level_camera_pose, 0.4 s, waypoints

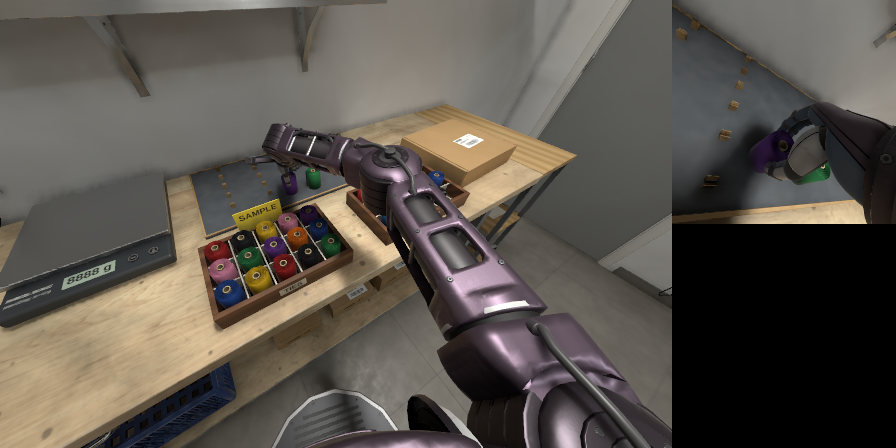R -143 400 563, -1 100 9, -11 -9 99, 40, tips 12 12 105, 20 65 105, 5 65 105, -9 34 52, -17 33 47. Base. Camera 460, 0 73 68, 100 0 0
R464600391499600509489491599040t500500500i500500500m500500500r500500500l500500500 B500500500

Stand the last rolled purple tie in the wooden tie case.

R464597391499600509489491599025t500516497i499491499m500491498r500500498l500500498
